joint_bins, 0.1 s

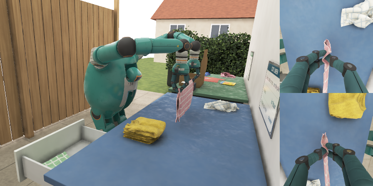R joints 104 55 -77 85 103 -91 -128, 519 -161 1047, 1 0 -100, -100 -2 -1, 0, tips 0 -8 145, 12 6 146, -12 5 147. L joints 124 57 -110 88 -61 75 46, 515 182 1047, 2 2 -100, 100 1 2, 0, tips 0 5 145, 12 -7 146, -12 -6 146. Torso joints 477. Base. Camera 780 -1163 1290, -43 86 -26, 89 46 4

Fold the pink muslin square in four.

128 128 128 128 128 128 128 0 128 128 128 128 128 128 128 128 128 128 128 128 128 128 128 128 0 128 128 128 128 128 128 128 128 128 128 128 128 128
